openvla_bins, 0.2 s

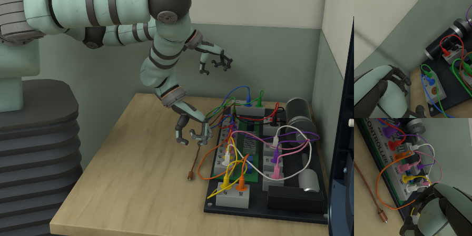R 39 71 1238, -7 100 0, 99 7 -9, 11, tips 14 22 91, 14 56 92, 5 36 62. L 125 -140 1574, 18 90 39, -98 20 -2, 29, tips 13 -11 91, 13 -68 91, 5 -36 62. Base. Camera 1484, 1 -92 -40

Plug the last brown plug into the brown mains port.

125 152 133 117 134 130 35 128 128 128 128 128 128 128 128 128 128 128 128 128 128 128 92 128 128 128 128 128 128 128 128 128 128 128 128
